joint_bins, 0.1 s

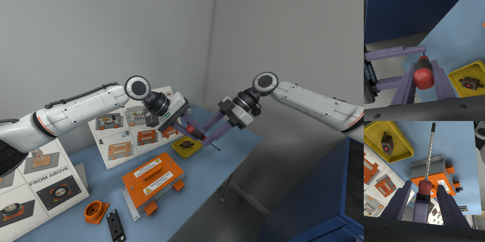R joints 84 54 -74 94 120 -75 129, 488 -144 1028, 0 66 -75, -100 2 2, 52. L joints 87 18 -77 85 106 -61 -118, 490 -121 1045, 0 -71 -71, 0 71 -71, 29. Torso joints 353. Base. Camera 158 -12 1340, 82 -12 -57, -14 -99 0

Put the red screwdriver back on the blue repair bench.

128 128 128 128 128 128 128 25 128 128 128 128 128 128 128 0 128 128 128 128
